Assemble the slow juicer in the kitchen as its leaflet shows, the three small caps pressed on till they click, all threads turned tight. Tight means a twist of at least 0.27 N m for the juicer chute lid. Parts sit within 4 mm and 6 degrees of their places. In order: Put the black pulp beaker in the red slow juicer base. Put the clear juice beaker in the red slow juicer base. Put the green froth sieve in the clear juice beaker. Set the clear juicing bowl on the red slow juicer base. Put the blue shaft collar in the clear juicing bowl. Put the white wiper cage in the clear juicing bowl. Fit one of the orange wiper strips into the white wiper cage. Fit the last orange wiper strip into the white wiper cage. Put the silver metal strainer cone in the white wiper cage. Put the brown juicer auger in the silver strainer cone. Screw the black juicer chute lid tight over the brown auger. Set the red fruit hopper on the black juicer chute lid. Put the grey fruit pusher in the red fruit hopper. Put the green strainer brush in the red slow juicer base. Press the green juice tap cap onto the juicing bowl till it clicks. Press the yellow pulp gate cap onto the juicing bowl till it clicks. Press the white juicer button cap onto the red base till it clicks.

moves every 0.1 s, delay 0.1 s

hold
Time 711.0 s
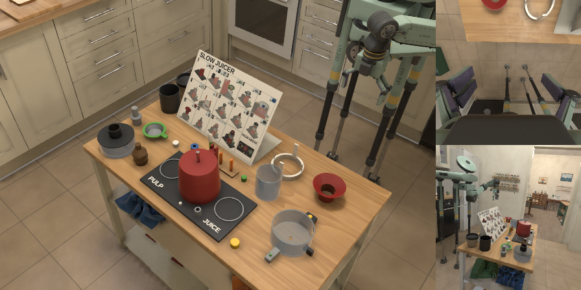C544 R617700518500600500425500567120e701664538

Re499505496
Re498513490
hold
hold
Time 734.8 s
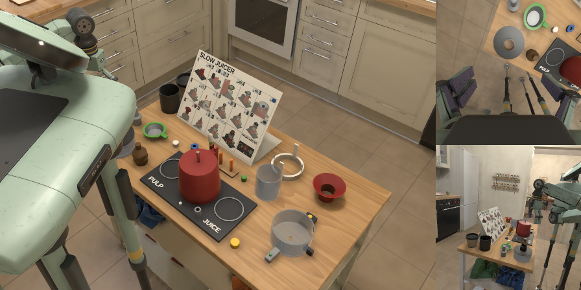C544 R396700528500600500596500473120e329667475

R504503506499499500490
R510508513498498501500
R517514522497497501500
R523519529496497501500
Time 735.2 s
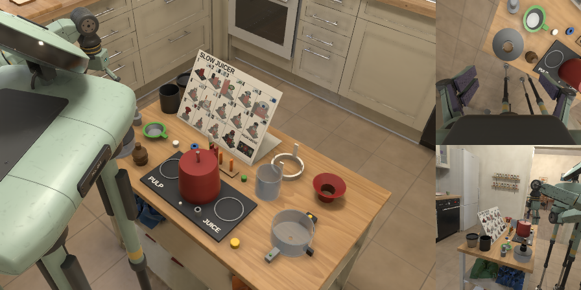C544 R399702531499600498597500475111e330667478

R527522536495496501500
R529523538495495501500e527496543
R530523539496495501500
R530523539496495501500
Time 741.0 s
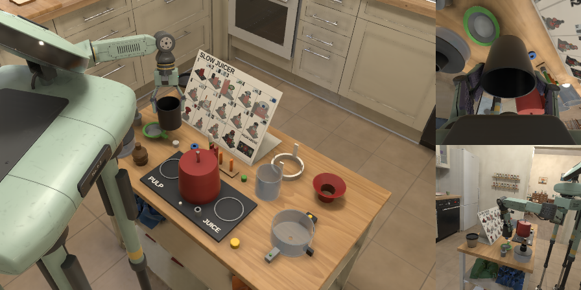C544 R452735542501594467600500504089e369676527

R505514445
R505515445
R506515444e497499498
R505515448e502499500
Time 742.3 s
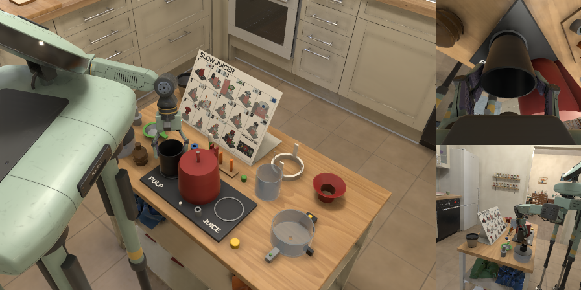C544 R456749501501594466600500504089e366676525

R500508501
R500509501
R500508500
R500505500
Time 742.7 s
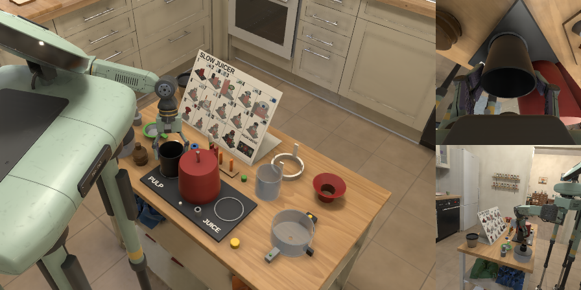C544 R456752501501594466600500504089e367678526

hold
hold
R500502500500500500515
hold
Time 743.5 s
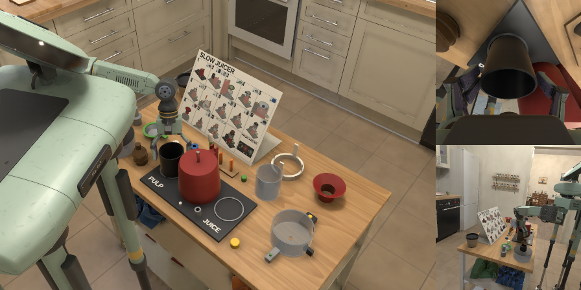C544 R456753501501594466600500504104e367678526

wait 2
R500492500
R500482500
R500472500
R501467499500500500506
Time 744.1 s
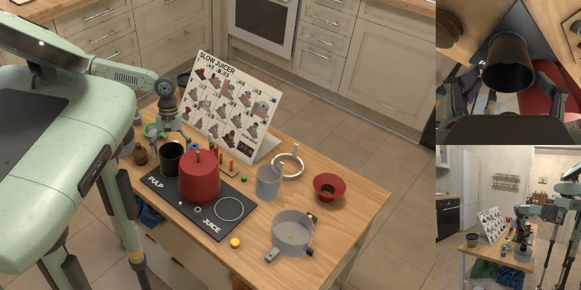C544 R456750501501594466600500504104e366677526

R509462497502500500500
R519461494503500501500e519491507
R533468490504500501500e536494515
R544477487504500500500e550501521
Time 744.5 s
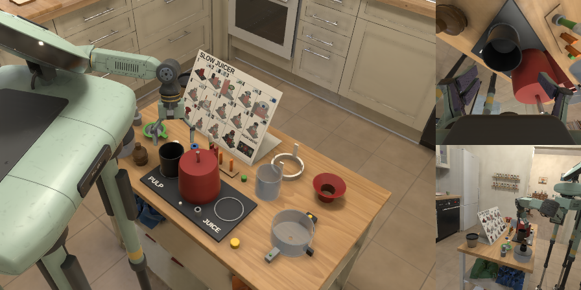C544 R461733499501595469600500504110e369671525

R550484484505500500500e559497519
R552488483504500500500e563500516
R553490483504500500500e564501512
R553490483504500499500e563500506
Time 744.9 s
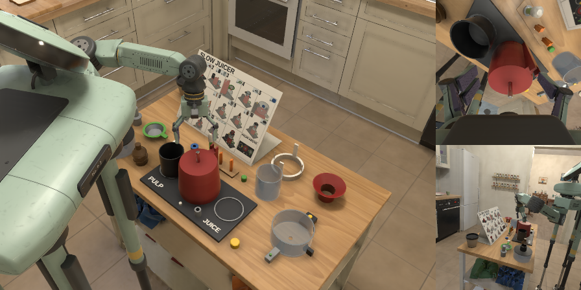C544 R482727493500597475600501504110e391670533

R552491484505500499500e562503502
R553490483505500499500e562501497
R552491483504500499500
R552491484504500499500e557498487
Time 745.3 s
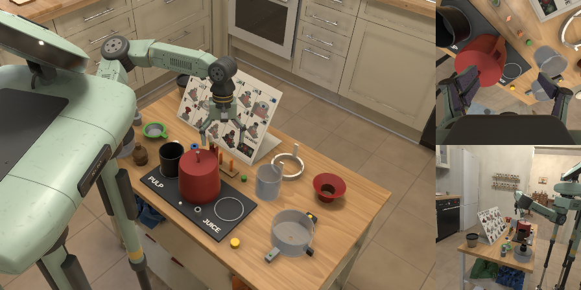C544 R504723486500598481600501504110e418671534

R552491484505500499500e557505485
R552493484505500499500
R552501484505500499500
R549511485506500499500
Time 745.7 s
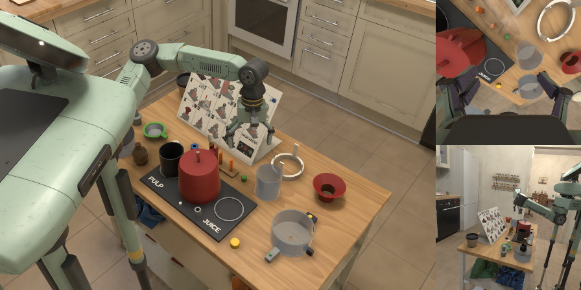C544 R525719480500599487600501504110e442671528

R540528489507500499500
R528542493507500499500
R514549498505500499500
R505549500504500499500
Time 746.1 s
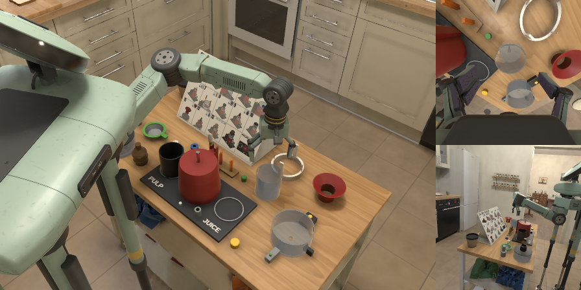C544 R540732475499600496600501504110e459673519

R500539501503500499500
R499526500502500499500
R499513501
hold
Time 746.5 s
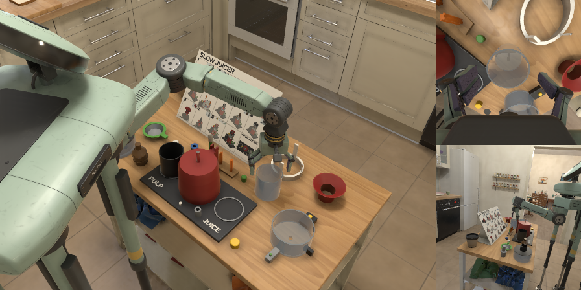C544 R541745476500600500600500504110e462679520

hold
hold
R501506500
R501512501
R500518501
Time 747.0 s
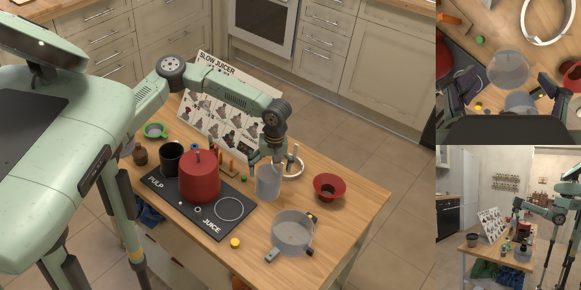C544 R540747476500600500600500504110e462680520

R499519501
R500517500
R500512500
R500506500
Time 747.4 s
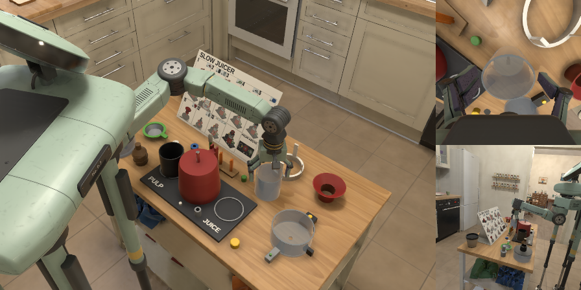C544 R540754476500600500600500504110e462684520

hold
hold
R500500500500500500470
hold
hold
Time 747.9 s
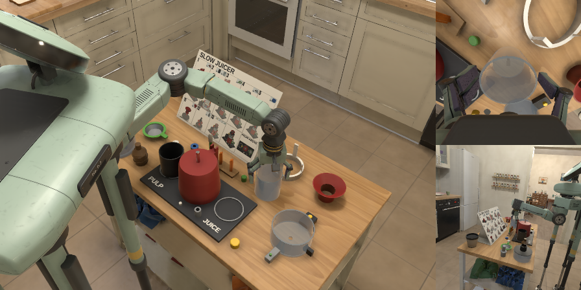C544 R540756476500600500600500504110e462684521

hold
hold
hold
hold
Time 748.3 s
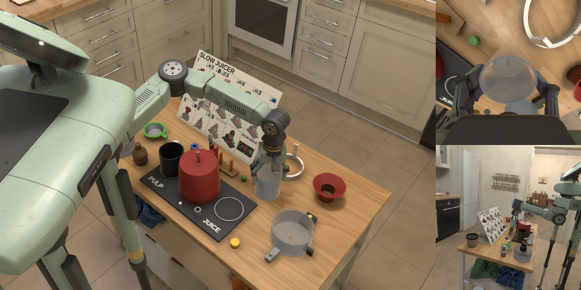C544 R540756476500600500600500504089e462685521

hold
hold
hold
R500492500
R498484499
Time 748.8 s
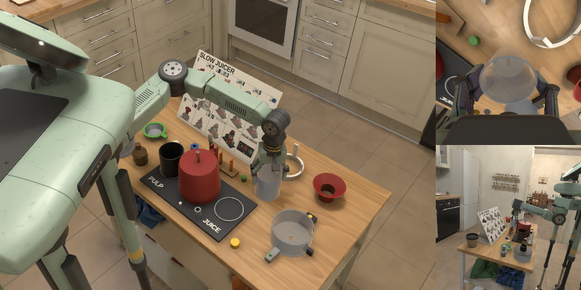C544 R540756476500600500600500504089e462685521

R489476493
R479475486
R467480479
R459490476
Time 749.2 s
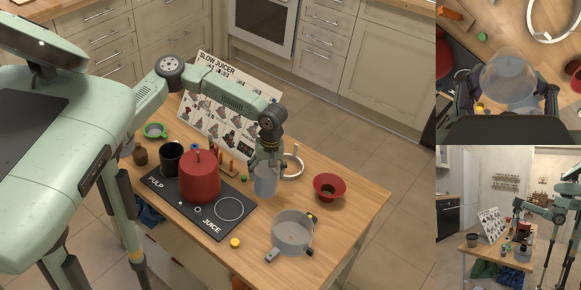C544 R536748473501600500600499504089e460680521

R456498474
R455502472
R457505473
R461507477
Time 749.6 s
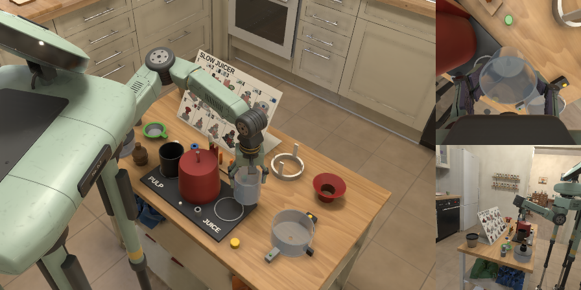C544 R521745464501600500600499504089e453675524

R472508483
R484508489
R492506495
hold
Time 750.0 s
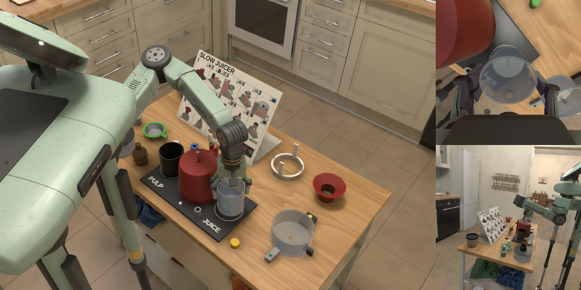C544 R507748455501600500600499504089e451674525

R500500500
hold
hold
R500504500
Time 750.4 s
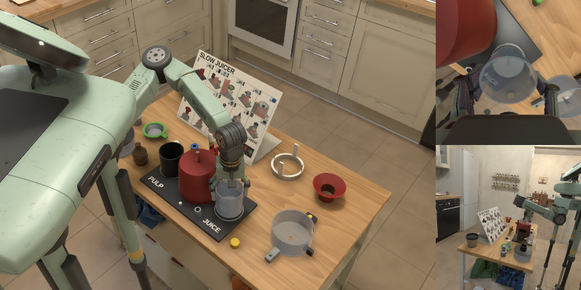C544 R506749454500600500600500504089e451675525

R500508500500499501500
R500510500
R501509500500500500500
hold
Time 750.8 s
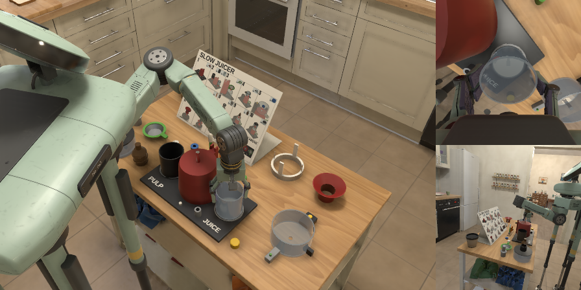C544 R506752455499600500600501505089e452676525

hold
R500501500
hold
R500501500500500500515
hold
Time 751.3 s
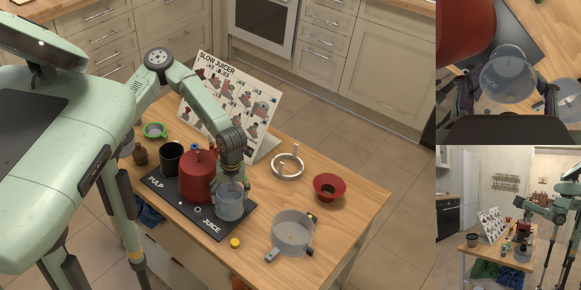C544 R506753454500600500600500504089e452676525

hold
hold
hold
hold
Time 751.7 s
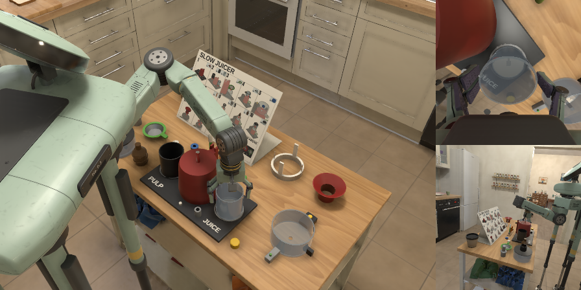C544 R506753454500600500600500504104e452676525

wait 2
R500492500
R500482500
R500471500
R500463500500501500510
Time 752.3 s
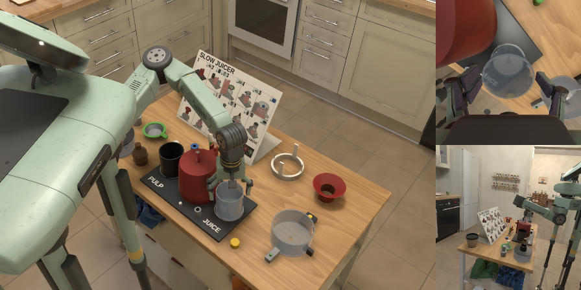C544 R506749454500600500600500504104e451675525

R500454500e497496500
R499448501500502501500e497496500
R496446506500503501500e491489500
R491449513500503500500e483484502
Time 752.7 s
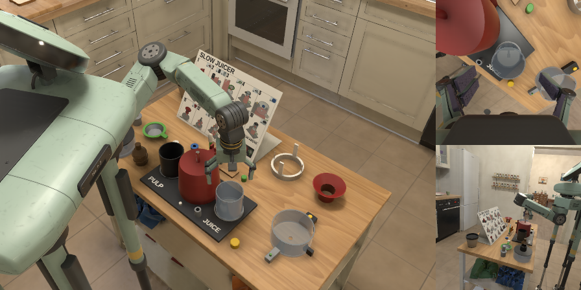C544 R506729455500600500600500502114e449671525

R481464526500503500500
R473481538500504500500
R468500545
R467511546501503501500e445512520
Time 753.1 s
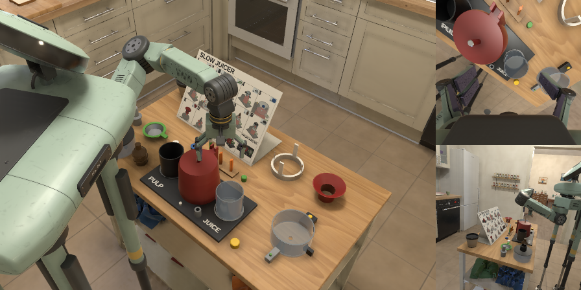C544 R498716466500600499600500497114e437668529

R467518546501503501500e443515517
R467518545500503501500
R468518544500502501500
R468518544501502501500
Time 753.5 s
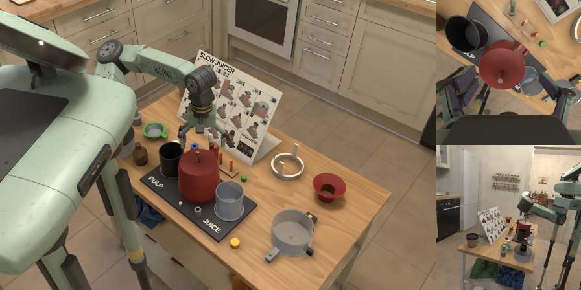C544 R486722483500600499600500493114e414676536

R467519545501502500500e443517499
R467518545501502500500e442512494
R467518545500502501500e442502488
R468518544500503501500e447504486
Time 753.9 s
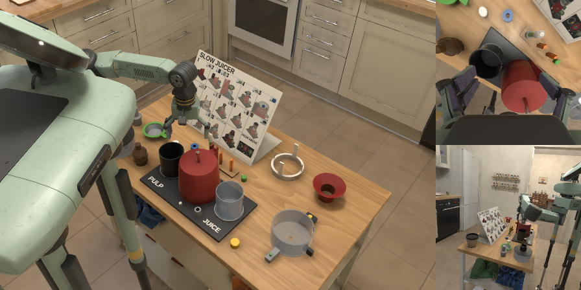C544 R472730501500600500600500490114e390684536

R468518545501503500500
R468518545501502500500
R469517544501502500500
R468517544500502501500
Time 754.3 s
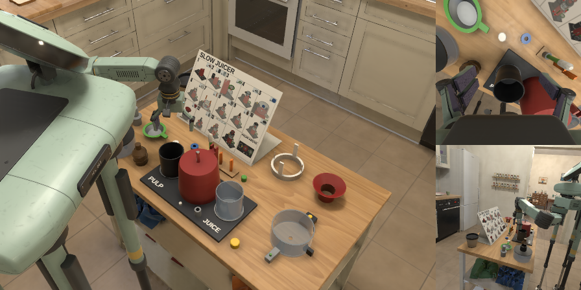C544 R458737519500600500599500486114e369689530

R468518545500502501500
R468519545501502500500
R469521543501503500500
R471525541501503500500
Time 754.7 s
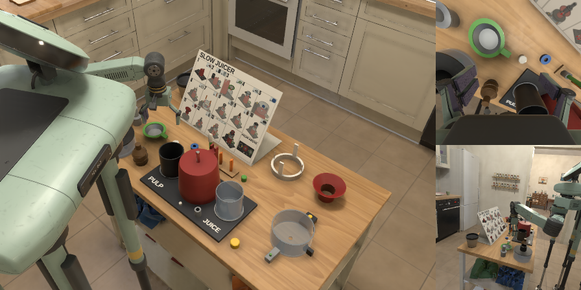C544 R445745537500600499599500483114e357696523

R476533535501503500500
R481537527
R489533516501501501500
R496524507501501501500
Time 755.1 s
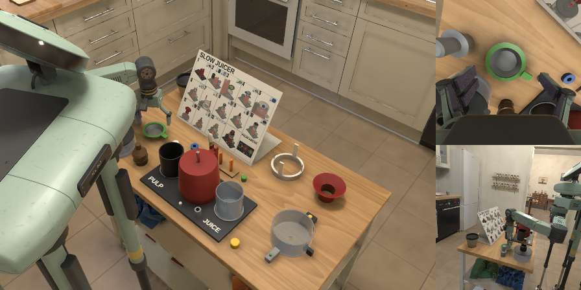C544 R434757552500600499598499479114e350704518

R501513501
R501504500
hold
hold
R500505500
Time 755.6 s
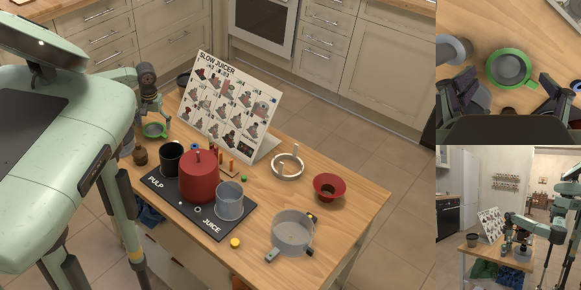C544 R433764553499600500598501478114e350706518

R500509500
R500513500
R501512501
R500511501
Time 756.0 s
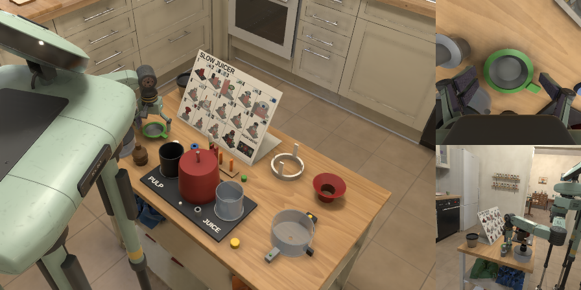C544 R433768553500600500598500478114e350708518

R500508500
R500504500
hold
hold
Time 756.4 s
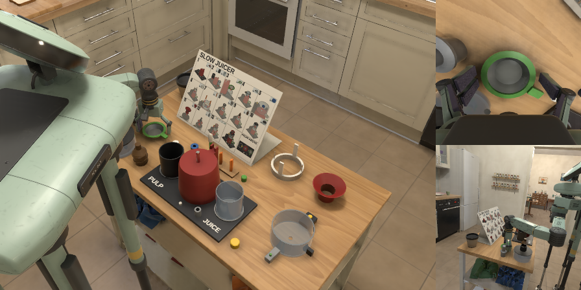C544 R433770554499600500598501478114e350709518

R500500500500500500472
hold
hold
hold
hold
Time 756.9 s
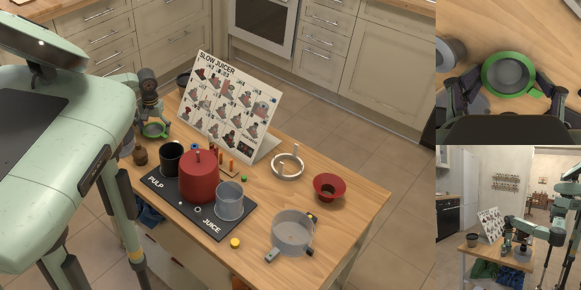C544 R433770554499600500598501478099e350709518

hold
hold
hold
hold
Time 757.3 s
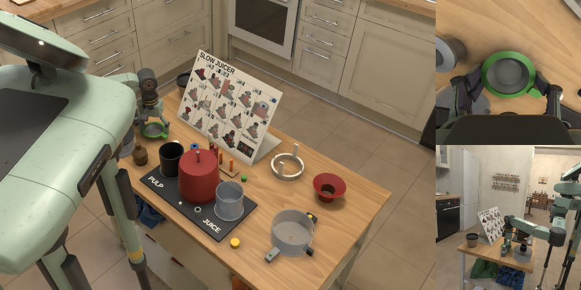C544 R433770554500600500598500478093e350709518

hold
R500492500500501500500
R501482500500503500500
R503467497500507500500e501487502
R508457493500512500500
R517453486500515500500
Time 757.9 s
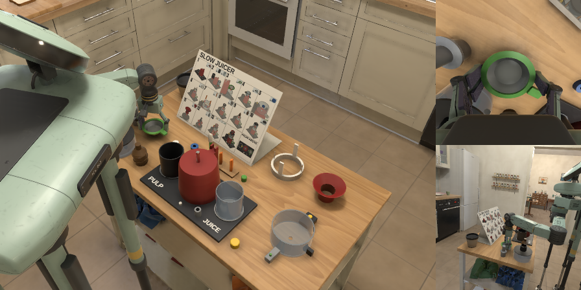C544 R433766554500600500597500475093e350706518

R525458480500516500500
R533466474499516500500
R538474470499516500500
R542480468499515500500
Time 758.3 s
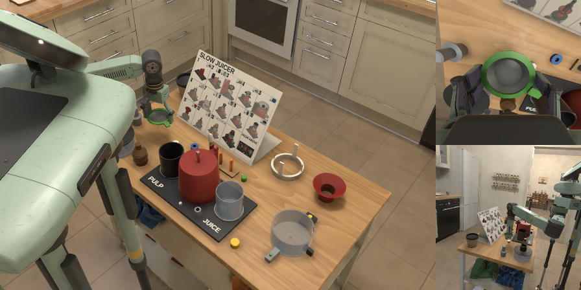C544 R441747547500600501590501456093e356697523

R544483466500515500500e536478518
R543484466500514500500e538471515
R542484466499514500500e541476514
R541483465499514499500e543485513
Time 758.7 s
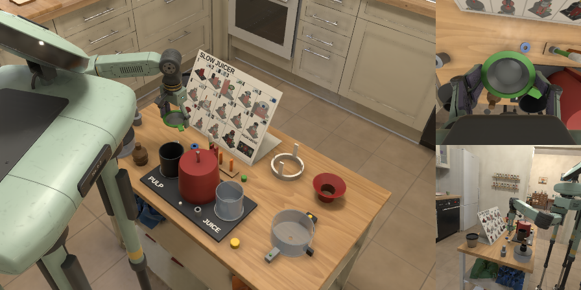C544 R461738532499600501576501435093e372688531

R541484464499514499500e545487511
R538484462500514499500e545487508
R535483459500514500500
R531483456499514500500
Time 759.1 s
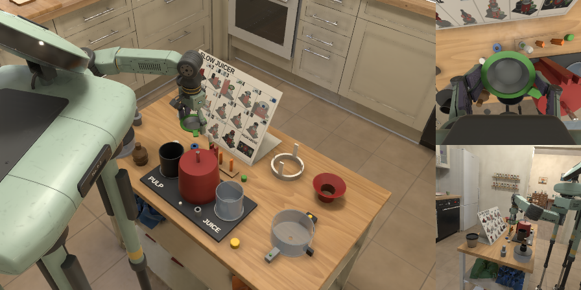C544 R478731517500600501561501421093e390681536

R528483453499514500500
R523484452499514500500
R520484450500514499500
R519484449500514499500
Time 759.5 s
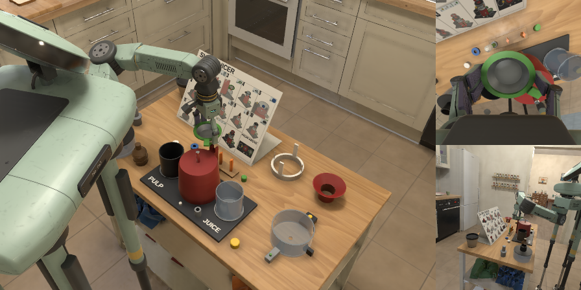C544 R490724498499600500544501410093e409676536

R518484449499514500500
R518484450499514500500
R519486449499515500500
R519493450499516500500
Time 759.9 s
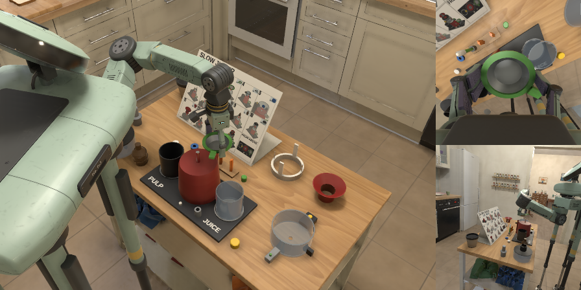C544 R498717477499600501525501403093e428670532

R518503451499518500500
R514522462500518500500
R509538474500518499500
R505548486499517499500
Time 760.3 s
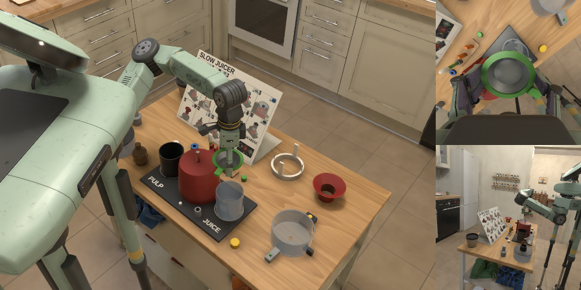C544 R505719458499600501501501400093e447669525

R502547495499514499500e508525504
R500539499499510500500e503518504
R499526501500506500500e501512503
R499513501500503500500
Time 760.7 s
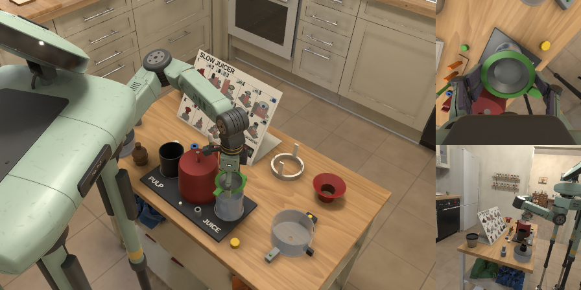C544 R507737454499600500480500402093e452679526

hold
R500500500
hold
R500501500
R500506500
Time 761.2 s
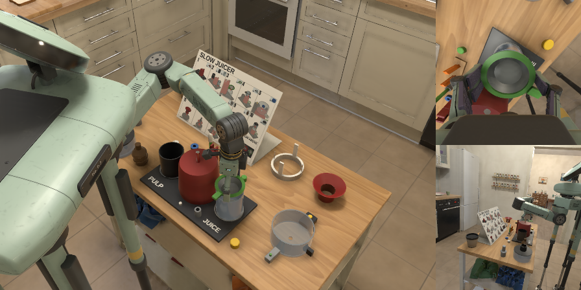C544 R506741454499600500478500403093e452681526

R500511499
R500513499
R500513500
R500511500
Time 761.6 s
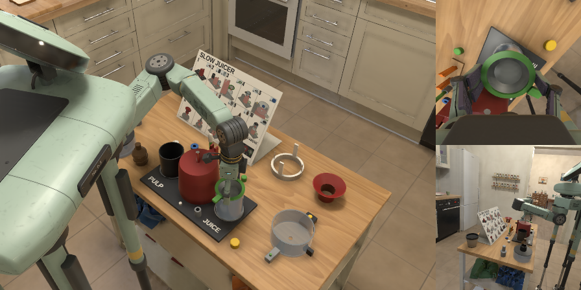C544 R506745454499600500478500403093e453682526

R500509500
hold
hold
R500501500500500500515
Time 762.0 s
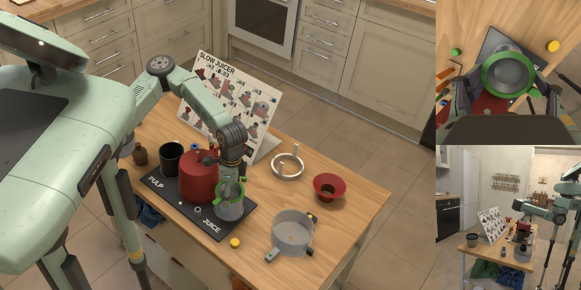C544 R506748454499600500478500403093e453684527

hold
hold
hold
hold
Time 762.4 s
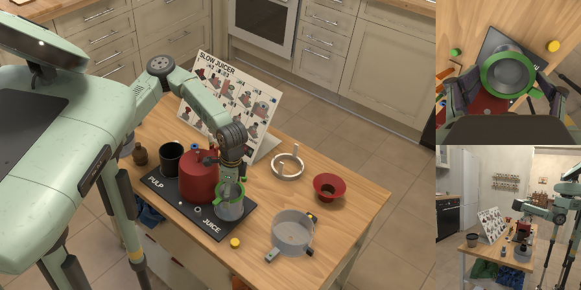C544 R506748454499600501478500403108e453684527

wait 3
R500493500
R501484500
R505476496500498500500
R511475490500495500460
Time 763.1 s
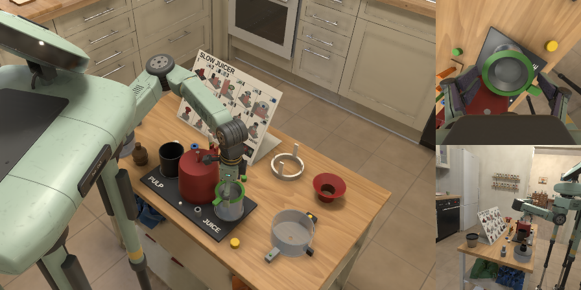C544 R507745454499600500478500403109e453682526

R524482480500493500460
R534492472500491500460
R540501467500491500460
R541504466500491500460
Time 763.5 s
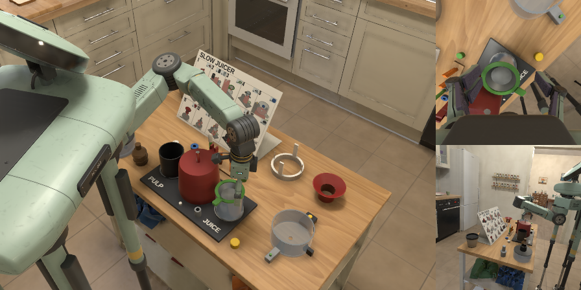C544 R513738449499600500485500401101e462678519

R541505465500491499460
R540505466500491499460
R540505466500491499460
R541505466500491499466
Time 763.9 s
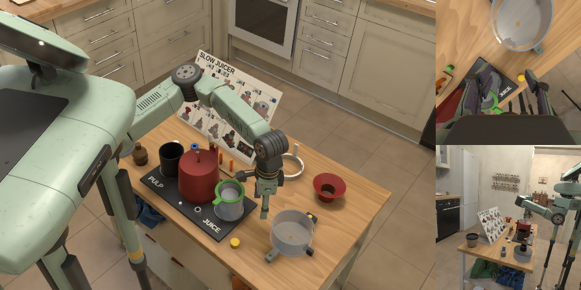C544 R532739433499600500500500400062e477679504

R540507466500491499500
R540509467500491498500
R536514471500491498500
R532519474500491499500
